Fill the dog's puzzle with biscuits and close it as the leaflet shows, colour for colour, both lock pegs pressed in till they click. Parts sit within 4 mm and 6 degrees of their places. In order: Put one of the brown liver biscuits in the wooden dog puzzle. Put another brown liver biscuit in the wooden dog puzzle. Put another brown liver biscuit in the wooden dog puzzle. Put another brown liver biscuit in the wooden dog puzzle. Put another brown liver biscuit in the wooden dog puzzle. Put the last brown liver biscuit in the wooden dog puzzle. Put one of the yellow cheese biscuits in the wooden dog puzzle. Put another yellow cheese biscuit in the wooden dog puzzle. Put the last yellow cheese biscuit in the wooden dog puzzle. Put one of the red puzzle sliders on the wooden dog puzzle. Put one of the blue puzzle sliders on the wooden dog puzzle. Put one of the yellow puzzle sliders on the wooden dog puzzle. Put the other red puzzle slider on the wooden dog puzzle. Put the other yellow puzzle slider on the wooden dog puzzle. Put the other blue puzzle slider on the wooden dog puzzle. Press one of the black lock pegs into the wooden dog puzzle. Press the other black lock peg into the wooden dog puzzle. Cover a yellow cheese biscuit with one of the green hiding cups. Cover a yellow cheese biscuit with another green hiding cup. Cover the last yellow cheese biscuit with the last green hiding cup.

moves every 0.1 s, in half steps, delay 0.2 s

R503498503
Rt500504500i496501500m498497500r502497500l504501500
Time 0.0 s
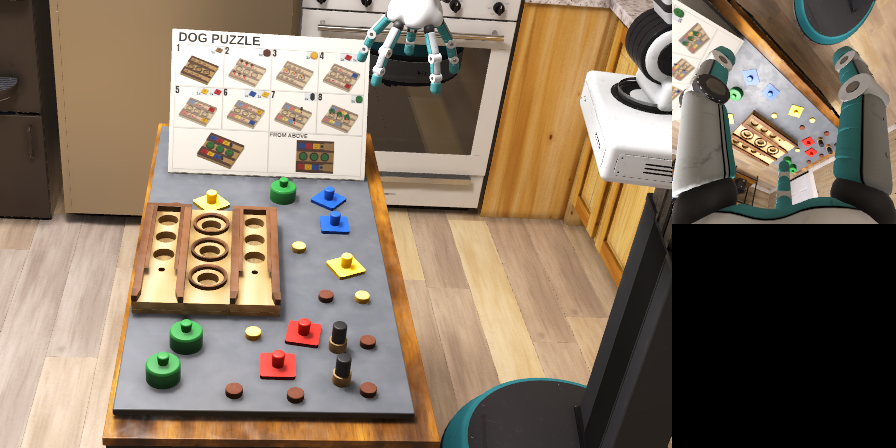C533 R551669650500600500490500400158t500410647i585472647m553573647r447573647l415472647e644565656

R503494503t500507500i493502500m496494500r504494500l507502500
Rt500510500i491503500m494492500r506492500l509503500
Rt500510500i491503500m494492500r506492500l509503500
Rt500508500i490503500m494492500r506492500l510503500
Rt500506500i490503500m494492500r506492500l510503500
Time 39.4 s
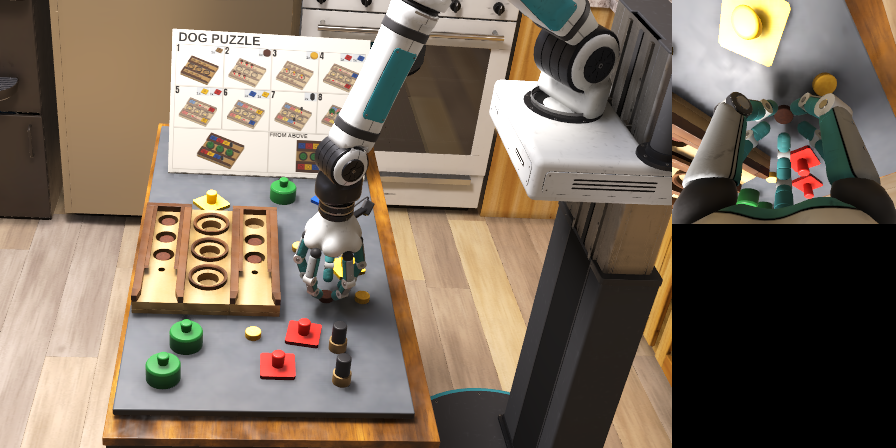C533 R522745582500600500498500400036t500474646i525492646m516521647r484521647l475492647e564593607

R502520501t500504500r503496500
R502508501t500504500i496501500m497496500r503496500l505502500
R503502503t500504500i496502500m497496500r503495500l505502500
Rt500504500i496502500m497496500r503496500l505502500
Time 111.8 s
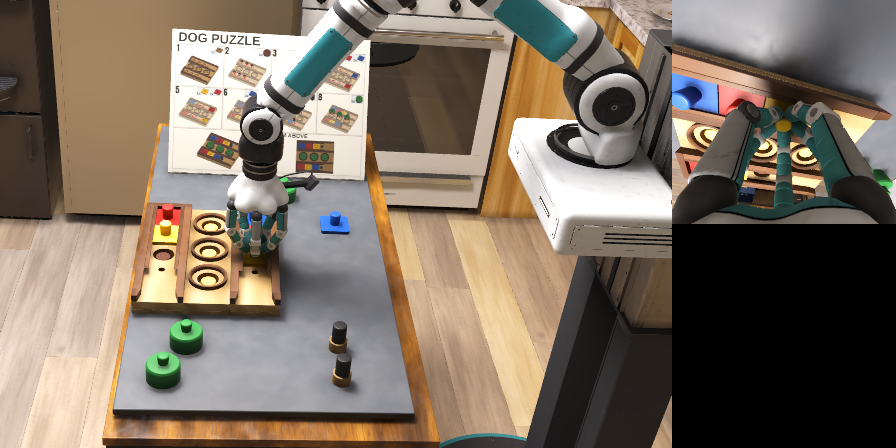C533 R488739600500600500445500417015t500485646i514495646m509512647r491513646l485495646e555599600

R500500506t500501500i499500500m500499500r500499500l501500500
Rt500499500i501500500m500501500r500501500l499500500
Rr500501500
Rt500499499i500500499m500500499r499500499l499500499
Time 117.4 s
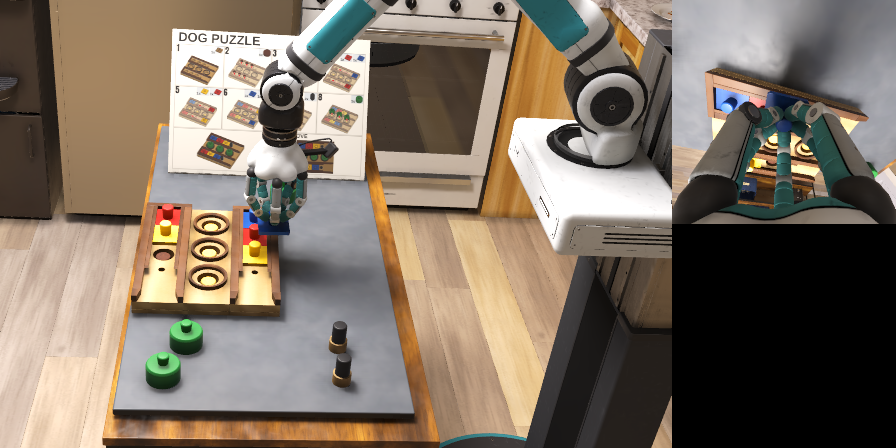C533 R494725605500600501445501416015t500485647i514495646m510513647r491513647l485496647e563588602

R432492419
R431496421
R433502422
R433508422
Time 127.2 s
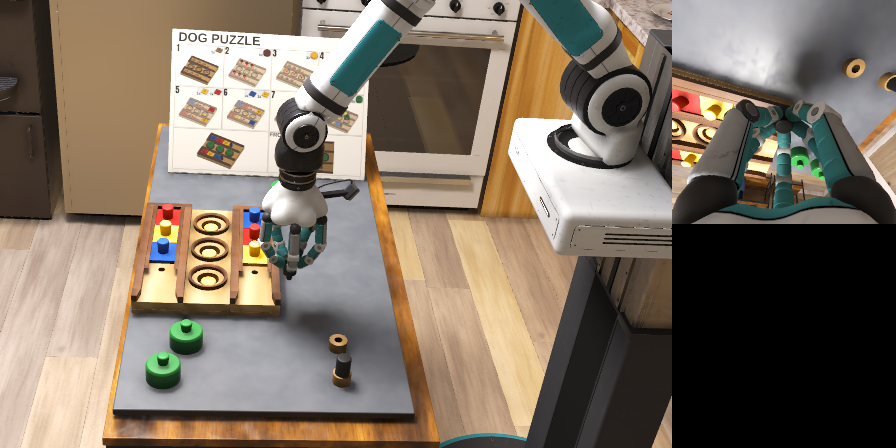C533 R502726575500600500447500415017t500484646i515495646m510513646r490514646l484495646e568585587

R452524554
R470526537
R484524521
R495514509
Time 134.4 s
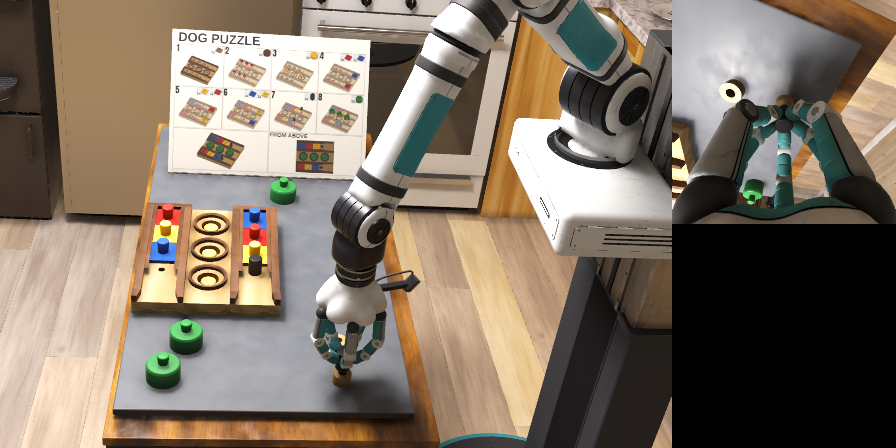C533 R528737529500600501447501415018t500483646i516495646m510513646r490514646l484494646e574589562

R427458556
R416466562
R413472565
R413478565
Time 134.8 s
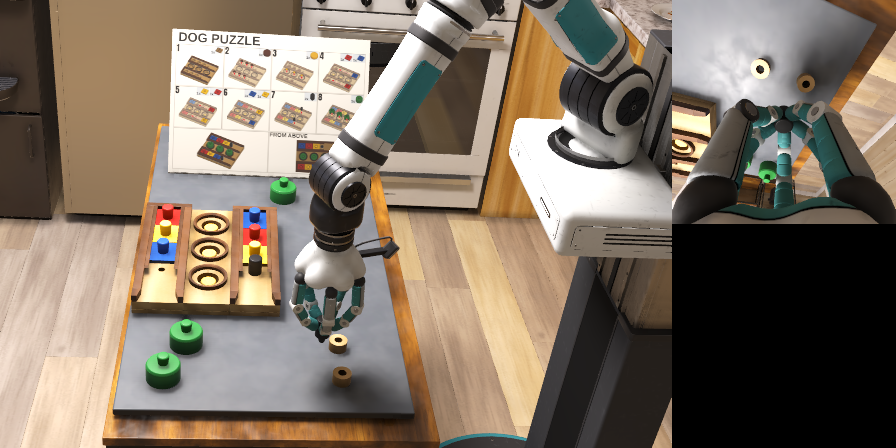C533 R517727537500600500447500415017t500483646i516495646m510513646r490514646l484495646e573586570

R413482565i474509482
R413486565t500520487i473509480m482475479r516476480l527509481
R413490565t500519489i474509482m483477481r515478482l525508483
R413494565
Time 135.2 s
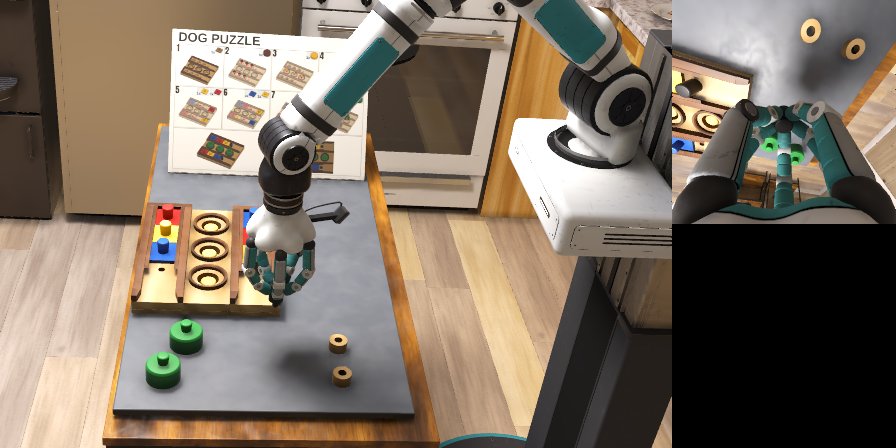C533 R497723551500600500447500415017t500483646i516495646m510513646r490514646l484495646e566589577

R412496567
R412500567
R412506567
R413514565t500522486i471510478m481474478r517475479l528509480
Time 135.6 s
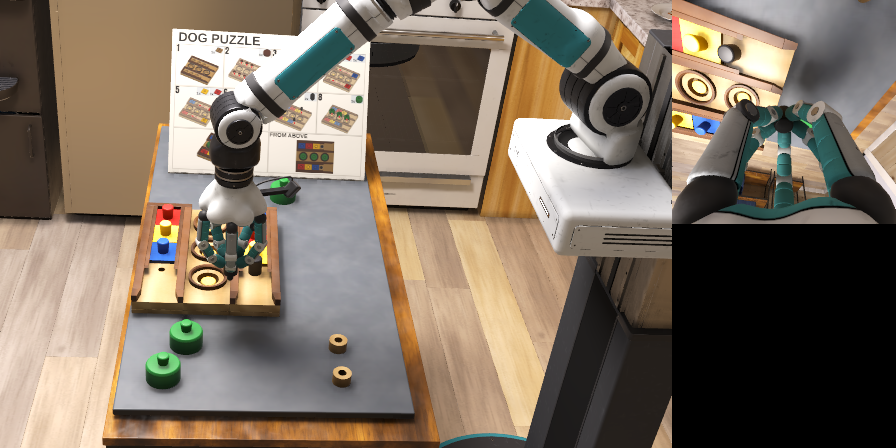C533 R478721565500600500447501415017t500483646i516495646m510513646r490514646l484495646e557598583

R416520562t500521487i472509479m482475479r516476480l527508481
R426530557t500522486i471510478m482474478r517475479l528509480
R439540548t500524484i468511475m480472474r519472475l531510476
R462542531t500526482i466512471m478469471r520470472l534511473
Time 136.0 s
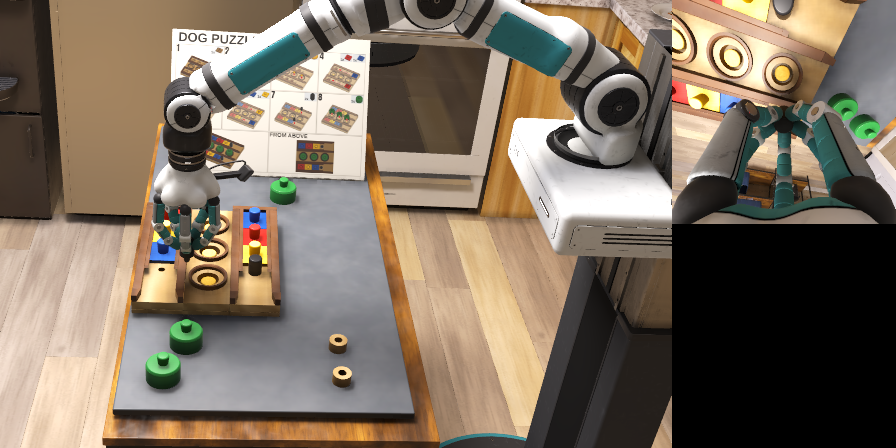C533 R458725578501600501447501415017t500483646i516495646m510513646r490514646l484494646e547613590

R481536515
R495518506
R502504501499500502500
Rt500521486i472510478m482475478r517475479l528509480
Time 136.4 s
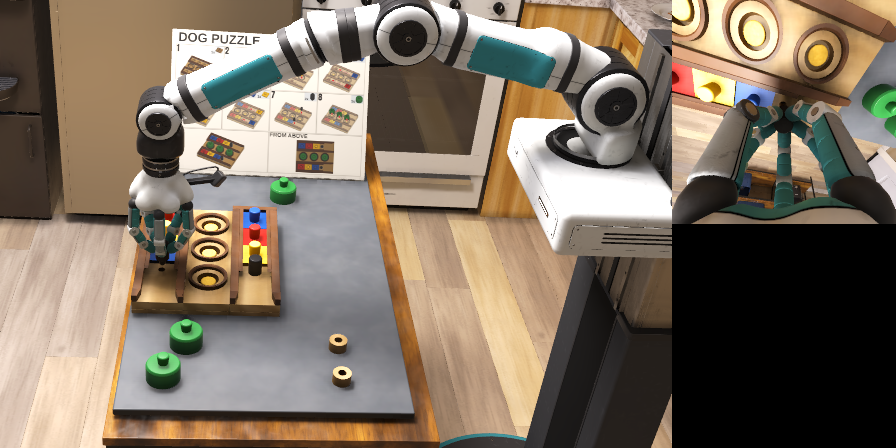C533 R448733585500600501447501415017t500484646i515495646m509513646r491514646l484495645e541628593

Rt500519489i475509482m484477482r515478483l525508484
Rr515478482
R503502503l525508483
R503506503
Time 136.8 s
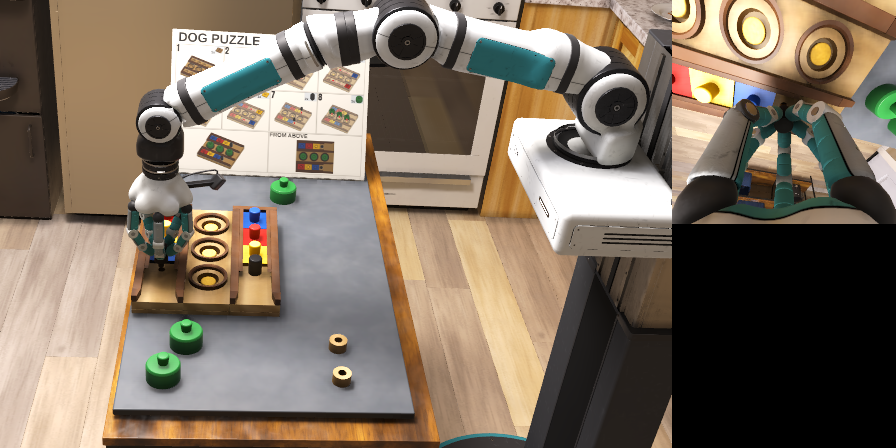C533 R448734585500600500447500415017t500483646i515495646m509513646r490514646l484494646e541629593

R503508503500502500500
R503508503
R503506503
R503504503
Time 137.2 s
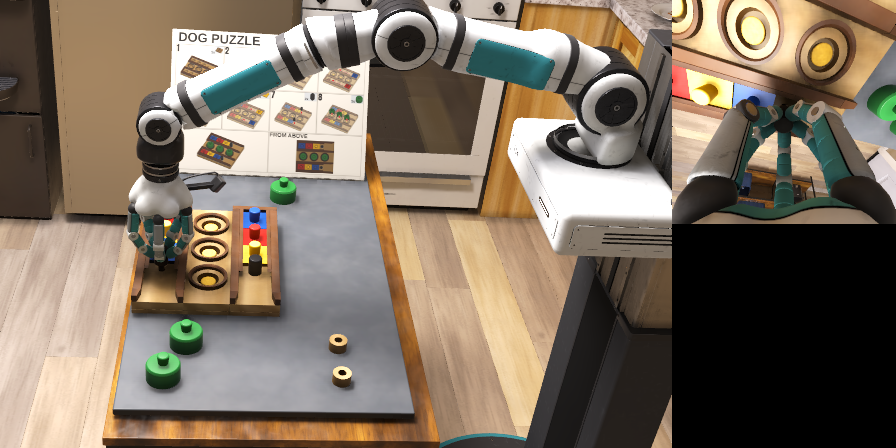C533 R448736585500600500446500416017t500483646i515495646m510513646r490514646l484494646e541630593

R502504501
Rt500522485i471510478m482474478r516475478l529509479
Rt500524484i468511475m480472475r518472475l532510476
Rt500527481i466512471m478470471r520470471l534511472
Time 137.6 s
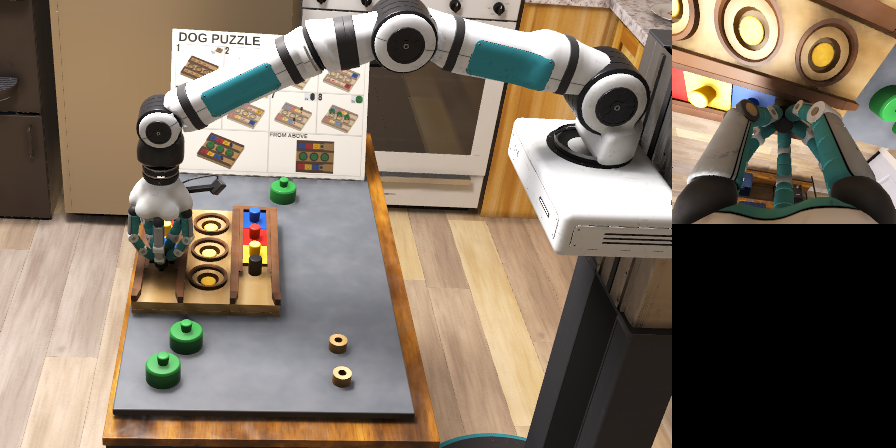C533 R448737585500600500446500416017t500483646i515495646m510513646r490514646l484494646e541631593

R503502503
R503508503
R503514503t500526482
R503520503
R503518503
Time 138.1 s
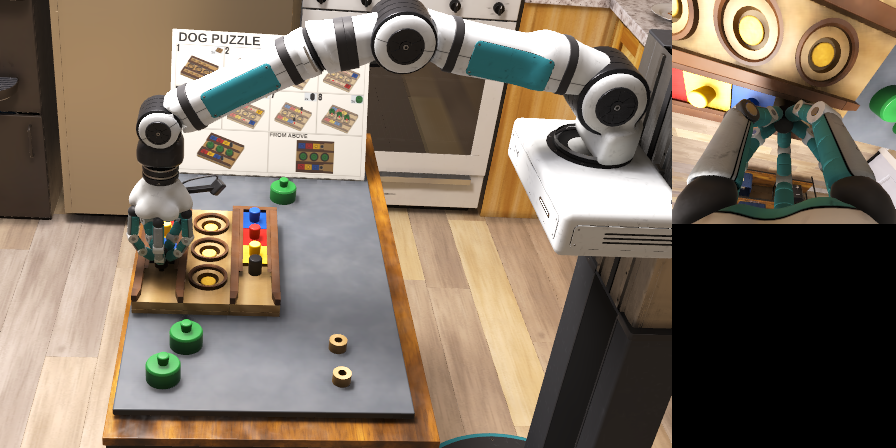C533 R448737585500600500446500416017t500484646i515495646m509513646r490514646l484495646e540631593

R503518503
hold
R503508503
R503500503
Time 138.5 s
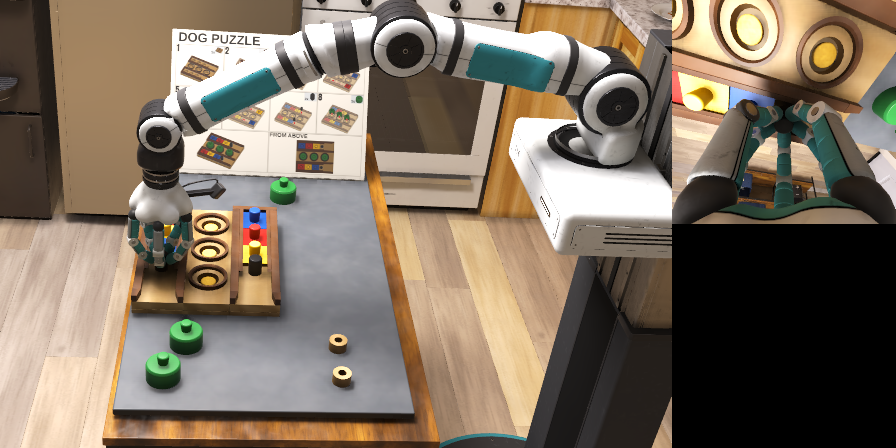C533 R448739585500600500446500416017t500484646i515495646m509513646r490514646l484495646e540633593

R503496503
R503494503
hold
Rt500521487i472509479m482474479r516475479l528508480
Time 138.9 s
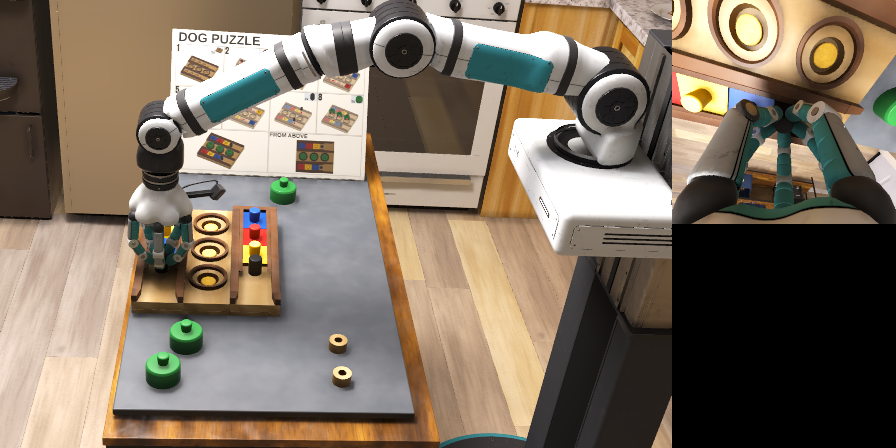C533 R448739585500600500446500416017t500484646i515495646m509513646r490514646l484495646e540632593

hold
Rt500524484i469510475m480472474r518472475l531509476
Rt500520488i474509481m484476481r515477481l526508482
R502496501t500507496i490503495m494491495r506492495l510503495
R502498501t500499500i501500500m500501500r500501500l499500500
hold
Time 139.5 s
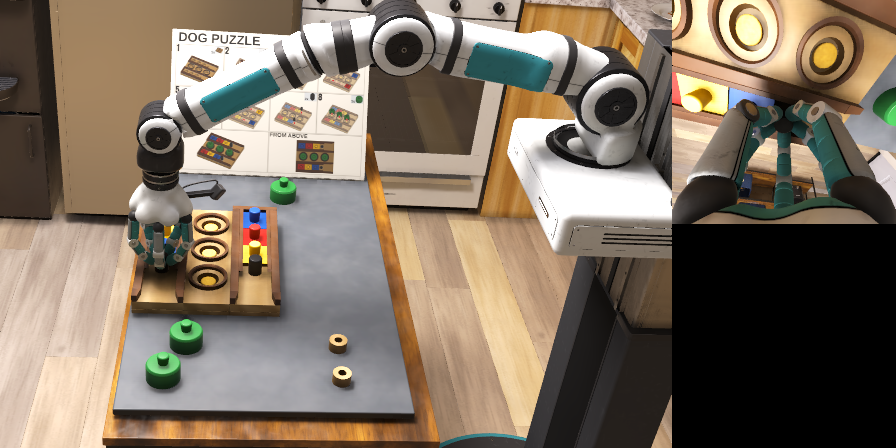C533 R448739585500600500446500416017t500483646i516495646m510513647r490514646l484494646e540632593

Rt500500499m500501499r500500499
Rt500500499i500500499r500500499l500500499
Rt500498499i502499499m501502499r498502499l498499499
Rt500496500i504499500m502503500r497503500l496499500
R503498503t500496500i504499500m502503500l496499500
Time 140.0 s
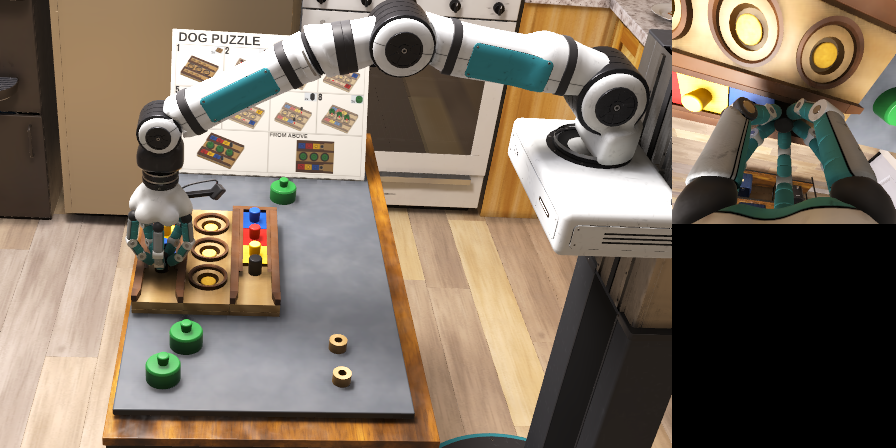C533 R448739585500600500446500416022t500481646i518494646m511515647r489516646l482494646e540632593

Rt500498500m502503500l498500500
R503494503t500499500l499500500
R503482503t500500501l499500501
R504468498t500499501
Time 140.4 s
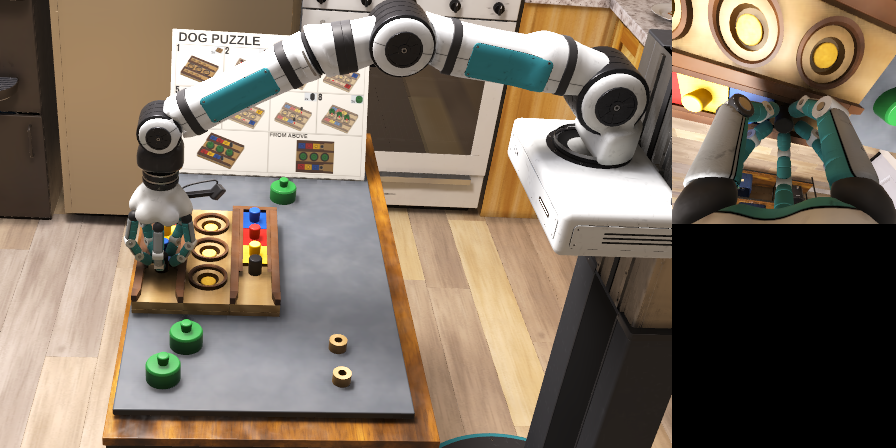C533 R448739586500600500446500416030t500477646i522493646m513518646r487519646l478493646e540632593

R506462481
R509466460
R513474434
R517482414
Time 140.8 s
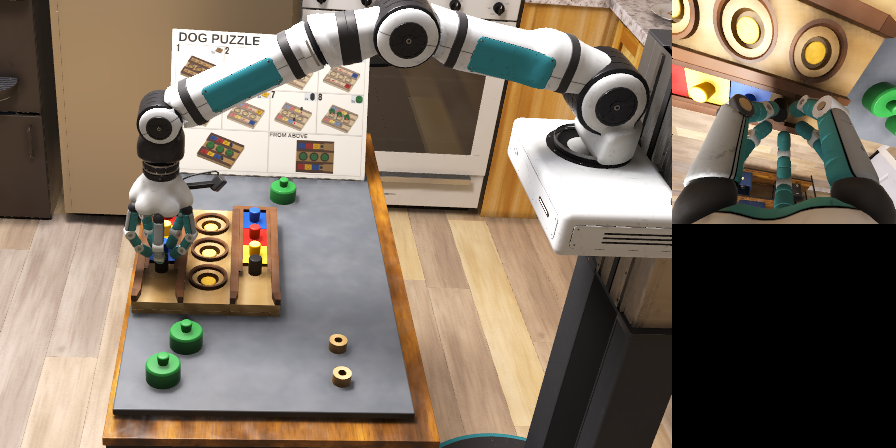C533 R449733583500600500446500416031t500476647i522493646m514519646r486519646l477493647e541628592

R519490402
R519498400
R519502400
R519504400
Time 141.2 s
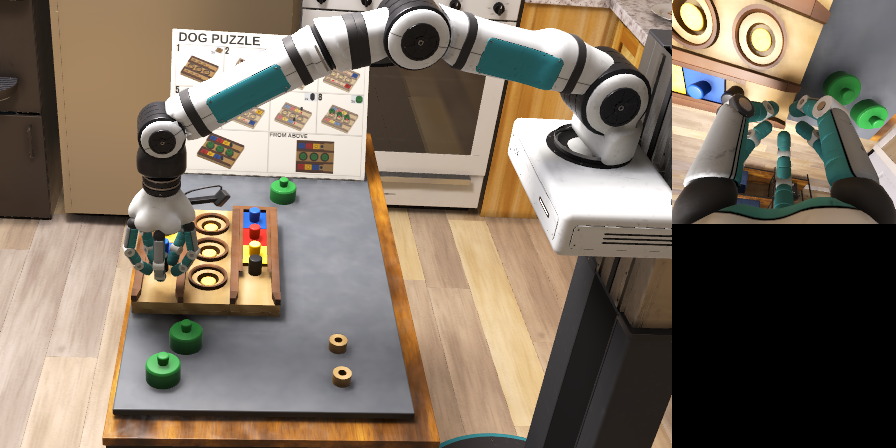C533 R452730563500600500446500416031t500476647i522493646m514519646r486519646l477493647e543625584

R519508400
R519512402
R518516410
R515518423
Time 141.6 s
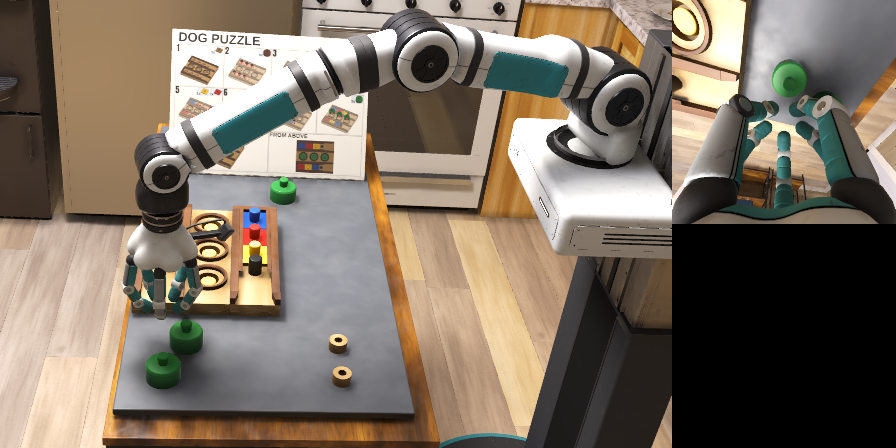C533 R456732541500600501446501416031t500476647i522493646m514519646r486519646l477493647e545629573

R511520445
R508518467
R506510487
hold
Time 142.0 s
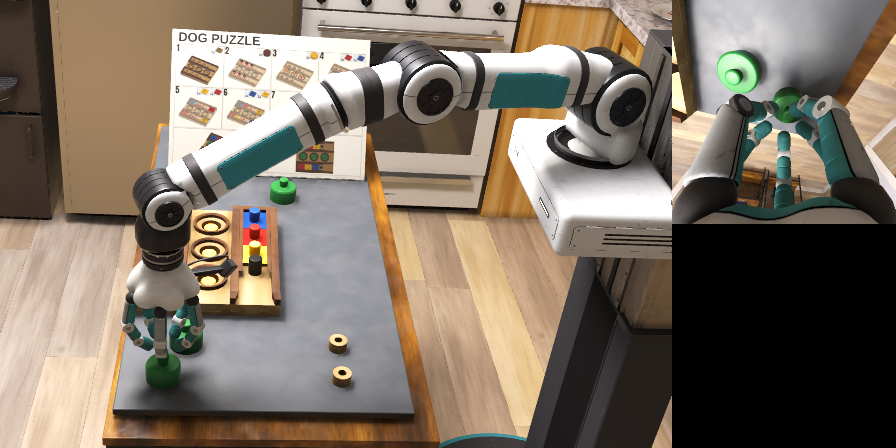C533 R458736525500600501446501416031t500476647i522493646m514519646r486519646l477493647e546637565

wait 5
R503496503
hold
hold
hold
R503512503t500504500i498500501m499498501r501498501l504501500
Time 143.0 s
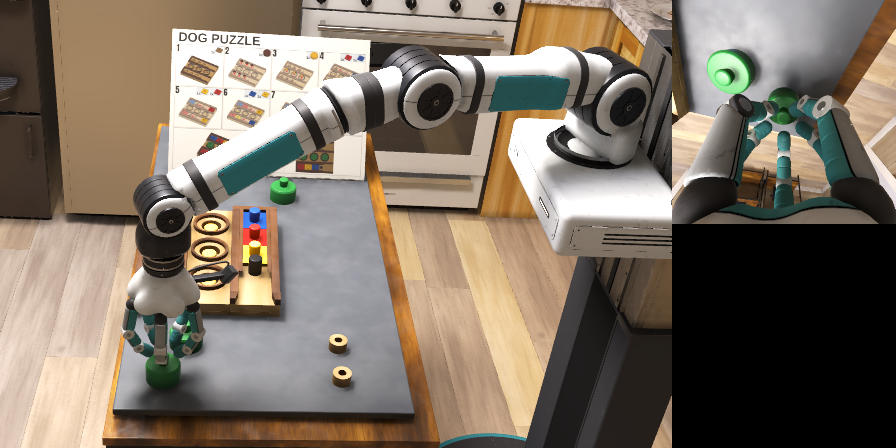C533 R459737524500600500446500416031t500476647i522493646m514519646r486519646l477493647e546639564

R500526503500498500500t500505500i496501501m498496501r502497501l505502500
R500522503t500505500m497496500r503496500l505502500
R500510503t500505500i494502500m496495500r504495500l505502500
R503500503t500505500i494502500m496495500r504495500l505502500
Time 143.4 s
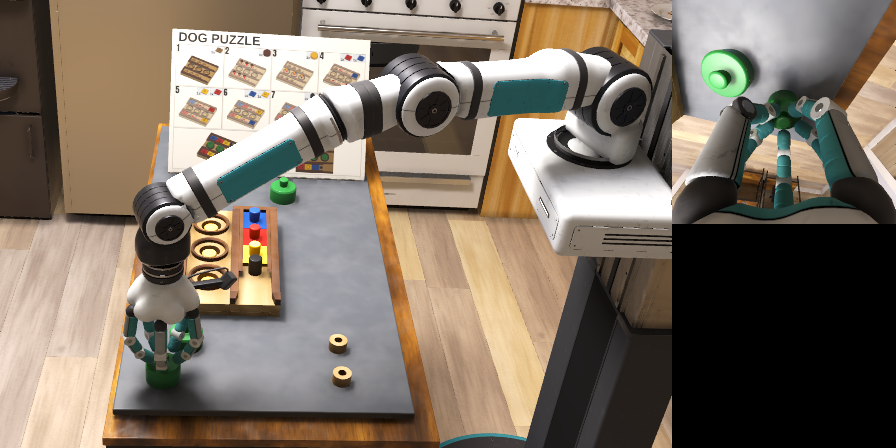C533 R458741524500600500447500415026t500480647i520494647m513517647r487517647l481494647e546642564

Rt500505500i494502500m497495500r503495500l506502500
Ri494502499m496494499r504495499l506502499
R503496503t500504498i494502497m496494497r504495497l506502497
R505480510t500510494i486504491m491488491r509488491l514504491
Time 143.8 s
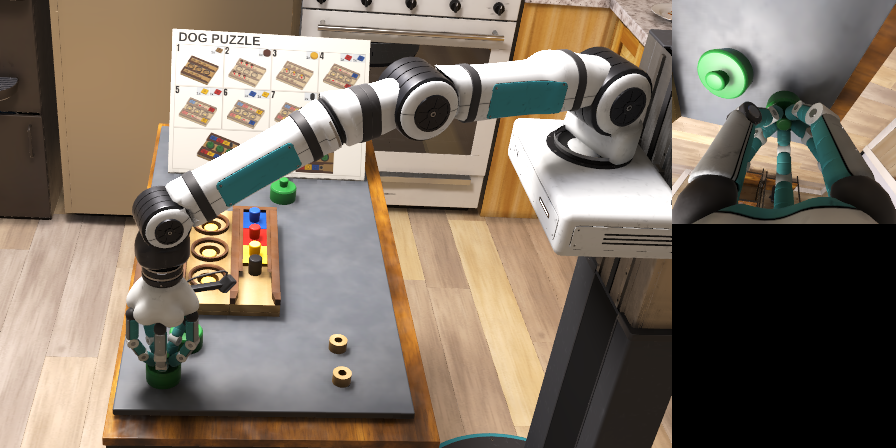C533 R458742524500600500447500415016t500484648i515495648m510513648r490513648l485495648e546644564

R507460519t500515490i478507485m486481484r513482485l521507485
R509438538t500516490i477508484m486480484r514481484l522507484
R515430559m486481484
R517436581l521507486
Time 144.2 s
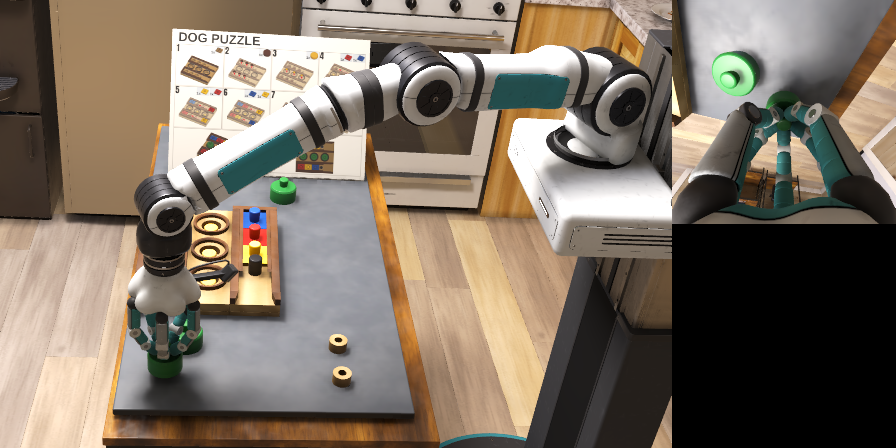C533 R459737527500600500447500415013t500486646i514495647m509512647r492511647l487496647e546638565

R520452598
R522470608
R524486609
R524504609
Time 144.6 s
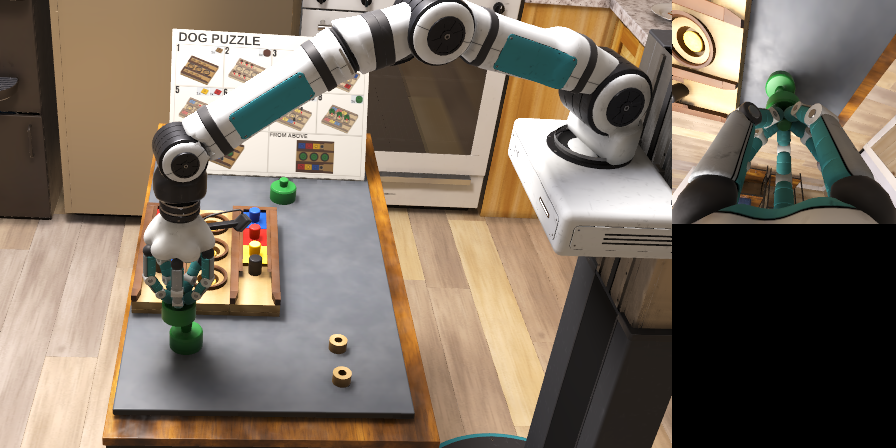C533 R462725545500600500447500415013t500486646i514495647m509512647r492511646l487496646e549618573

R522514608
R521522601
R519526591
R516526570
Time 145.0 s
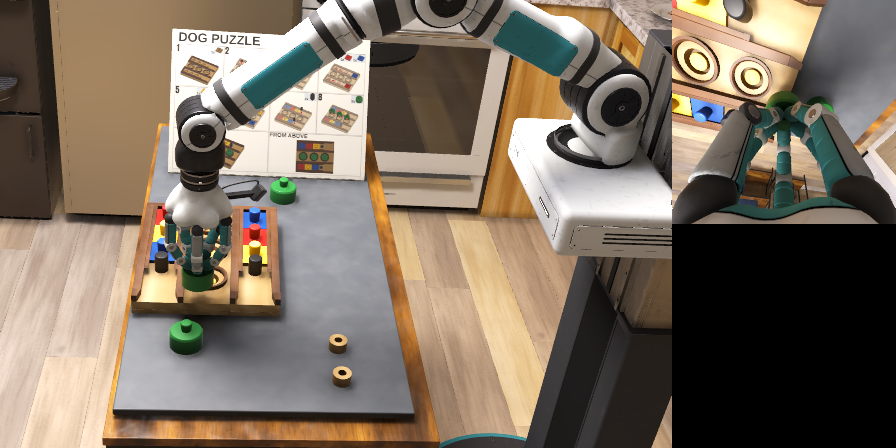C533 R467726568500600500447500415013t500486646i514495647m509512647r492511646l487496646e551608584

R511520545
R506510521
hold
hold
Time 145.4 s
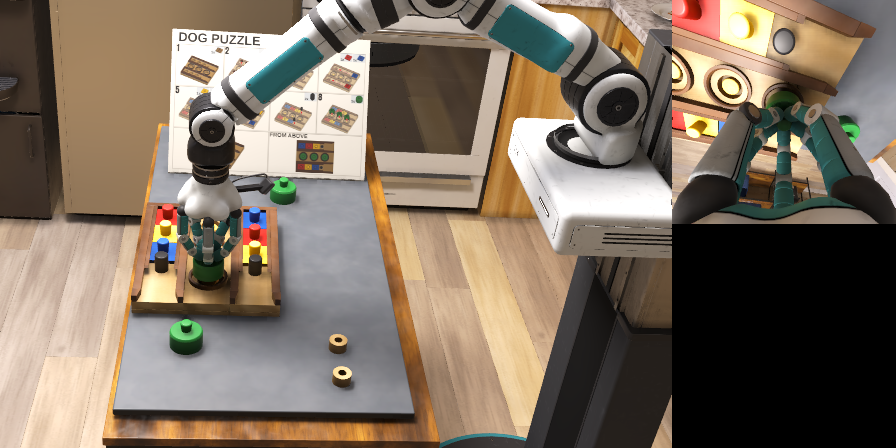C533 R469732581500600500447500415013t500486646i514495647m509512647r492511646l487496646e550607591

hold
hold
R503500503
R503504500
R503508500500502500500
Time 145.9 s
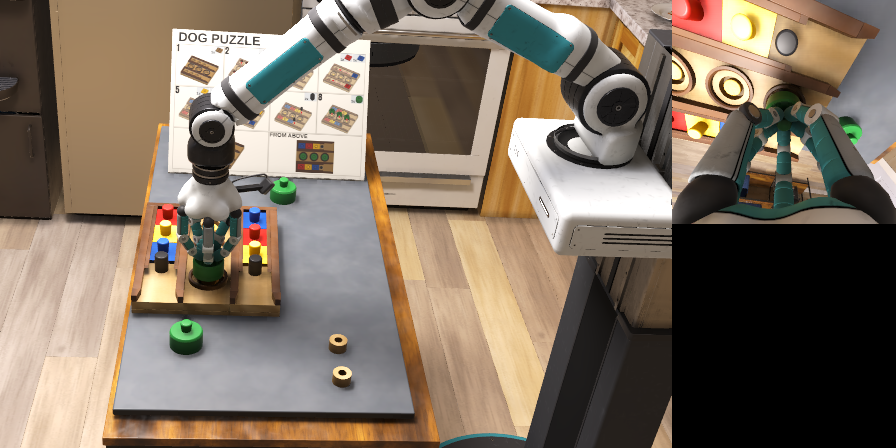C533 R469732581500600500447500415013t500486646i514495647m509512647r492511646l487496646e550607591

R502510501
R503508503
R503504503
hold
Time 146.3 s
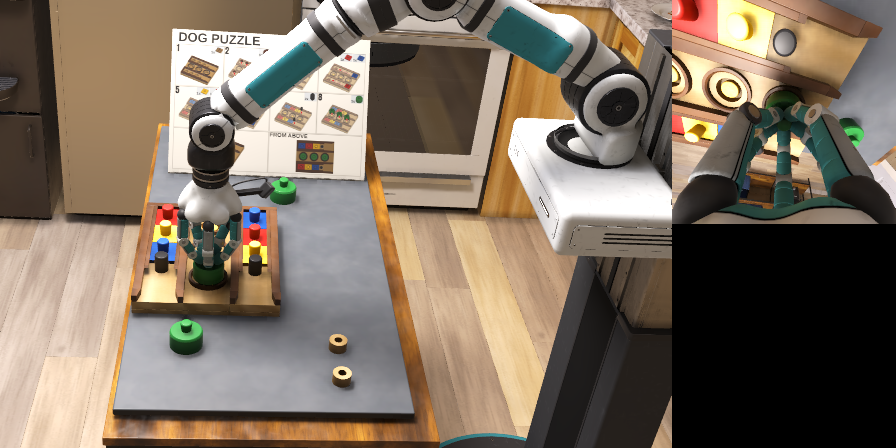C533 R469733581500600500446500416013t500486646i514495647m509512647r492511646l487496646e549608591

hold
hold
R502500501t500508496i488504493m493490493r507491494l511503494
R502502501t500499500i499500500m500499500r500499500l501500500
Ri501500500m500501500r500501500l499500500
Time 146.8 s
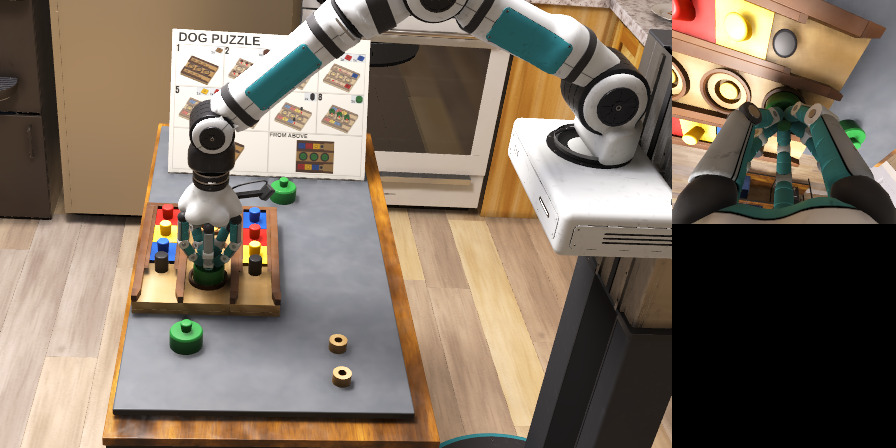C533 R469735581500600500446500416013t500486646i514495647m509512647r492511646l487496646e549608591

hold
Rt500500499i500500499m500500499r500500499l500500499
Rt500499499i501500499m500500499r500500499l500500499
Rt500495499i505498499m503504499r497504499l496499499
Rt500491500i509497499m505507499r495507499l492497499
Rt500494501i507498500l493497500
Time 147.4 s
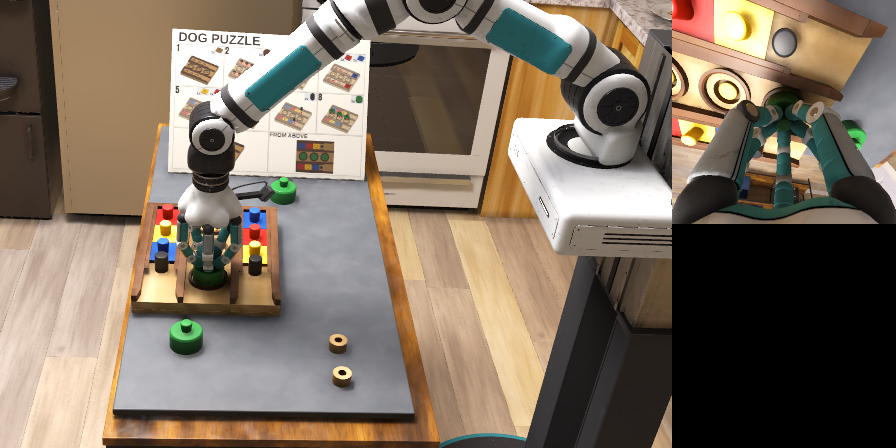C533 R469735581500600500446500416017t500483646i516495647m510514647r490513647l484495647e549609591

R503496503i504499501m502503501r497503501l496498501
R502482501i500500501r499501501
R500466494
R499454477
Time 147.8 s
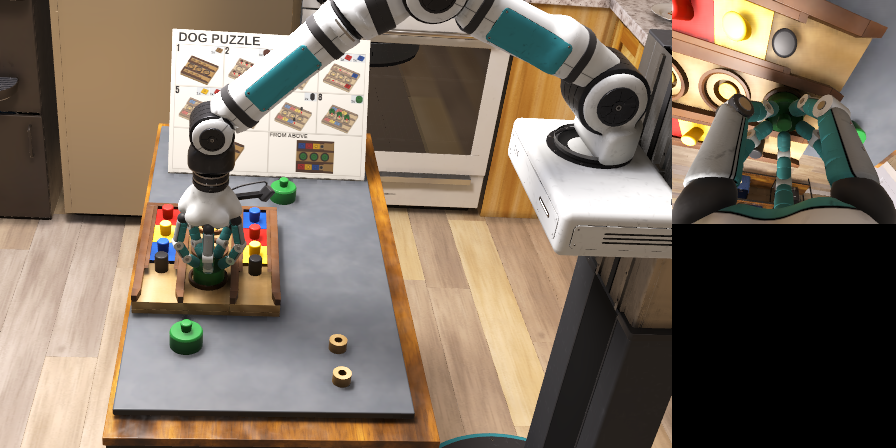C533 R469735581500600500446500416032t500476647i523492646m514520646r486519646l478492646e549609591

R497454458
R493468432
R490490414
R488512407
